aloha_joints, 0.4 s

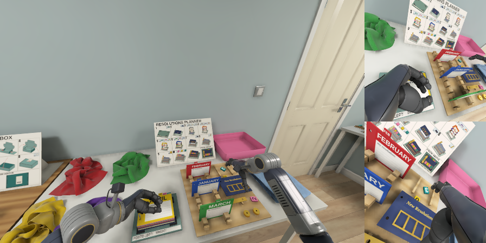R joints 69 50 -57 92 46 -79 0, 522 -396 76, 0 0 -100, 100 0 0, 96, tips 15 -36 106, 21 130 107, 4 130 108, -12 131 105, -30 123 86. L joints 59 49 -85 119 59 -57 75, 424 9 136, -15 -83 -54, -97 2 24, 11, tips 15 -34 124, 24 -60 125, 6 -60 125, -10 -40 66, -21 -39 60. Torso joints 480. Base. Head -12 24. Camera 123 -20 616, 89 -19 -41, -21 -98 0
[1.036, 0.856, -1.491, 2.070, 1.029, -0.989, 1.304, 0.12, 0.015, -0.034, 0.124, 0.024, -0.060, 0.125, 0.006, -0.060, 0.125, -0.010, -0.040, 0.066, -0.021, -0.039, 0.060, 1.209, 0.876, -0.996, 1.605, 0.804, -1.379, -0.002, 1.00, 0.015, -0.036, 0.106, 0.021, 0.130, 0.107, 0.004, 0.130, 0.108, -0.012, 0.131, 0.105, -0.030, 0.123, 0.086, 0.480, 0.000, 0.000, 0.000, -0.210, 0.420]

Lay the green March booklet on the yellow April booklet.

[0.956, 0.560, -1.682, 2.118, 0.398, -0.881, 1.409, 0.12, 0.015, -0.034, 0.124, 0.024, -0.060, 0.125, 0.006, -0.059, 0.125, -0.010, -0.040, 0.066, -0.021, -0.039, 0.060, 1.207, 0.877, -0.996, 1.603, 0.804, -1.378, -0.002, 1.00, 0.015, -0.037, 0.106, 0.021, 0.130, 0.107, 0.004, 0.130, 0.108, -0.012, 0.131, 0.105, -0.030, 0.125, 0.083, 0.480, 0.000, 0.000, 0.000, -0.210, 0.418]
